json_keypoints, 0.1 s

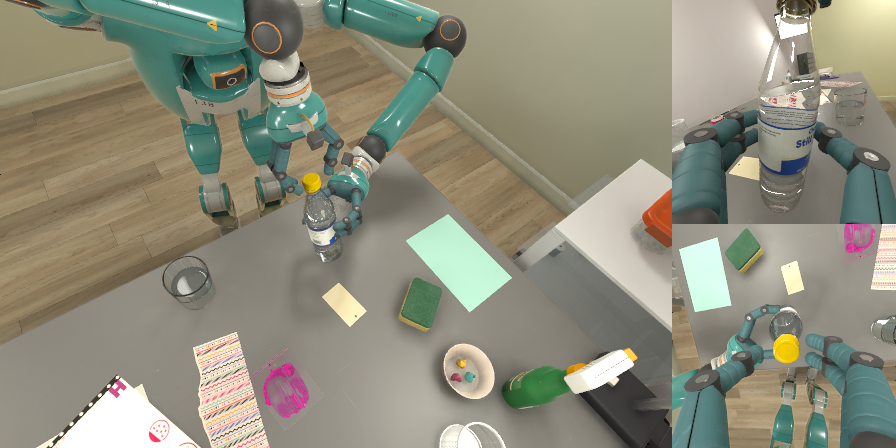R 548 115 250, 18 18 -97, 20 -97 -14, 46, tips 0 -32 146, 12 31 147, -12 31 147. L 571 140 124, 72 -70 1, -67 -70 -25, 52, tips 0 37 145, 12 -31 146, -12 -32 146. Camera 910 -1 690, -49 24 -84, 31 95 9
{"right": {"points": [525.9, 93.5, 365.7, 541.2, 147.1, 254.4, 554.7, 83.2, 245.1], "thumb": [0.0, -31.8, 145.8], "index": [11.5, 31.3, 146.7], "middle": [-11.5, 31.3, 146.7]}, "left": {"points": [484.6, 223.3, 123.2, 546.4, 114.6, 115.4, 594.8, 164.5, 133.0], "thumb": [0.0, 37.3, 145.3], "index": [11.5, -31.4, 146.4], "middle": [-11.5, -31.7, 146.4]}}

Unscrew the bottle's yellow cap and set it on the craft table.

{"right": {"points": [526.6, 93.6, 362.7, 542.8, 143.0, 250.8, 554.5, 87.5, 242.7], "thumb": [0.0, -26.3, 145.8], "index": [11.5, 26.3, 146.7], "middle": [-11.5, 26.3, 146.7]}, "left": {"points": [484.4, 223.3, 123.9, 551.2, 119.8, 118.0, 589.6, 159.4, 132.0], "thumb": [0.0, 19.0, 141.6], "index": [11.5, -17.9, 143.6], "middle": [-11.5, -18.2, 143.6]}}
